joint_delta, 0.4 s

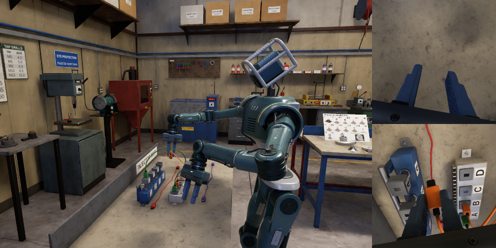R joints 74 32 -75 82 -100 83 -39, 545 -126 178, 8 20 -98, -100 6 -6, 19. L joints 58 67 -70 120 -127 91 -80, 426 344 153, 25 28 -93, 75 -66 0, 35. Torso joints 494. Base. Camera 401 1220 628, 4 -98 -20, -100 -4 0

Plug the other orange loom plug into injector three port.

R461409638267660381326481 L500500500500500500500500 B500500500
